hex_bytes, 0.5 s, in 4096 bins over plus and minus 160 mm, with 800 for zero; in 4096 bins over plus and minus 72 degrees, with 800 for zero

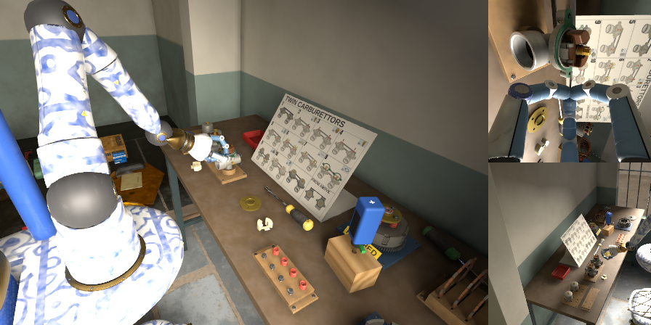R -52 455 792, 74 52 42, 64 -73 -22, 0, tips 0 -7 133, 5 5 133, -7 4 134. Base. Camera 1410, 1 52 85, 100 -2 0

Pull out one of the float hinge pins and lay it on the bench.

AEA72C5AF9F1951929FFF800800800800800800800800800800800800
